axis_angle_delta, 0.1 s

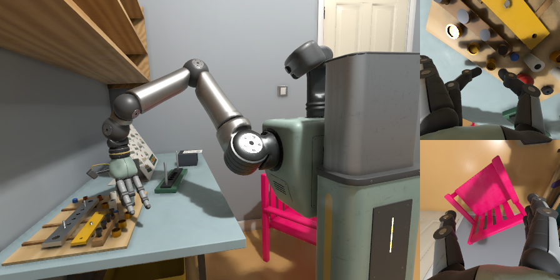R 485 -430 134, 0 0 -100, 0 100 0, 126, tips 0 -75 145, 23 74 147, 0 74 147, -23 74 147. L 182 591 57, -6 -3 -100, 89 44 -6, 30, tips 0 25 144, 23 -100 131, 0 -23 147, -23 -100 131. Base. Camera -491 492 338, 95 -26 -15, -27 -96 -6

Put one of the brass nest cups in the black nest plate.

right position: 0.0 0.0 0.0
left position: 0.0 -0.1 -1.9; rotation: 0.93 -0.23 -0.28 0.2; gripper: 3.0; thumb: 0.0 0.0 0.0; index: 0.0 -0.3 -0.2; middle: 0.0 0.0 0.0; ring: 0.0 -0.3 -0.3
